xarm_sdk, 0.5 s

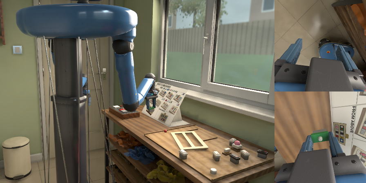R 505 -262 123, 15 -3 -99, 74 -66 13, 44. L 535 350 77, 0 0 -100, 0 -100 0, 94. Base. Camera -1073 -730 548, 92 34 -18, 35 -94 2
right.set_servo_cartesian([505.1, -261.5, 123.1, 172.5, -4.1, 49.1])
right.set_gripper_position(396)
left.set_servo_cartesian([535.2, 349.9, 76.5, -179.9, 0.0, 0.0])
left.set_gripper_position(850)
base.move(0.0, 0.0, 0.0)

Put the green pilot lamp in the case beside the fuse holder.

right.set_servo_cartesian([589.7, -164.1, 122.7, 176.4, -3.0, 51.4])
right.set_gripper_position(310)
left.set_servo_cartesian([535.3, 349.9, 76.4, -180.0, 0.0, 0.0])
base.move(-0.1, -0.1, 0.0)
